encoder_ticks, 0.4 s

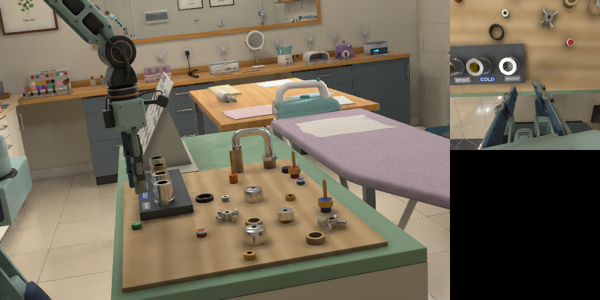R joints 57 16 57 135 -22 38 4, 354 -23 107, 1 1 -100, 22 -98 0, 43. Torso joints 377. Base. Camera 365 -1171 436, 16 96 -24, 98 -19 -10
2699,2231,2702,3587,1799,2475,2095,43,377,0,0,2048

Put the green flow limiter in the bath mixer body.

2705,2293,2634,3629,1665,2403,1997,43,377,0,0,2048
